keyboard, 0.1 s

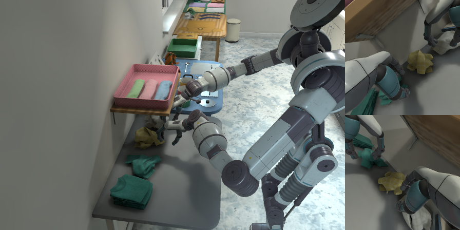R -31 1047 1515, -25 97 -4, -91 -25 -32, 41, tips 22 28 153, 30 89 154, 6 90 155. L -36 1040 1302, -28 96 3, 91 27 -31, 50, tips 21 -23 153, 30 -93 154, 6 -93 154. Base. Camera 1892, -1 56 83, 100 1 0

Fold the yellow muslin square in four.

R> a5 f1 s7 q3 x2 index 0 -1 0
